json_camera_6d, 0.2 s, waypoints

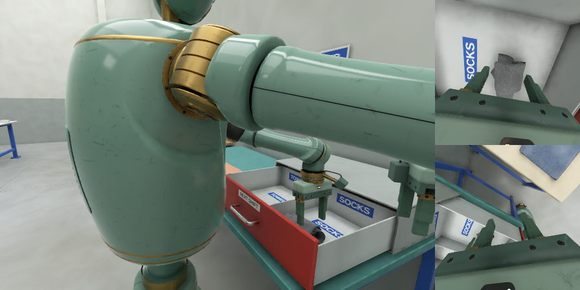R 385 148 416, 0 98 21, -37 19 -91, 56. L 293 227 652, 3 99 13, -94 7 -35, 75. Base. Camera 1265, 1 -98 -21
{"right": {"position": [0.385, 0.148, 0.416], "rotation": [0.930, 0.072, -0.361, -0.368, 0.194, -0.909], "gripper": 0.056}, "left": {"position": [0.293, 0.227, 0.652], "rotation": [0.353, 0.110, -0.929, -0.935, 0.073, -0.346], "gripper": 0.075}, "base": [0.000, 0.000, 0.000]}

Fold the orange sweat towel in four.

{"right": {"position": [0.386, 0.147, 0.416], "rotation": [0.930, 0.071, -0.361, -0.368, 0.194, -0.909], "gripper": 0.056}, "left": {"position": [0.298, 0.176, 0.645], "rotation": [0.354, 0.153, -0.923, -0.935, 0.065, -0.348], "gripper": 0.075}, "base": [0.000, 0.000, 0.000]}
